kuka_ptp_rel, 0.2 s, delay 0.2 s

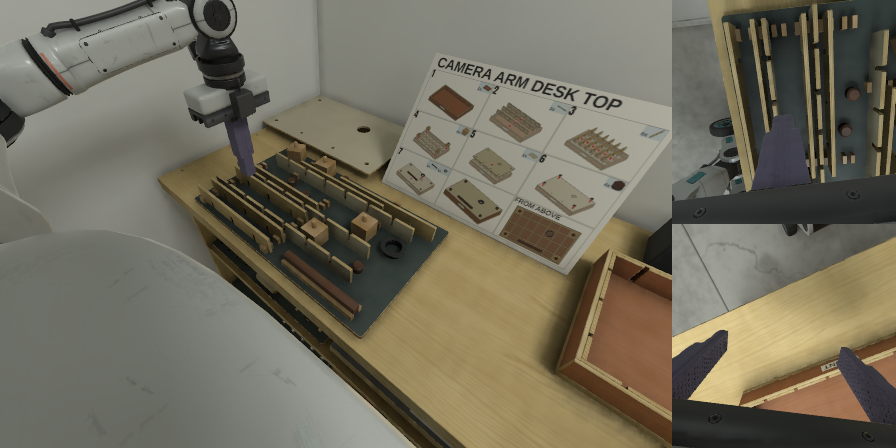R joints 128 82 -109 123 -76 102 -107, 335 -367 161, 0 0 -100, 53 85 0, 128. L joints 105 86 -95 98 92 -100 -76, 381 509 118, -1 0 -100, 100 4 -1, 0. Torso joints 353. Base. Head 41 46. Camera 130 53 463, 52 46 -72, 66 -75 0

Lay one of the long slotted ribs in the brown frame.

L: GRIP(40.0)
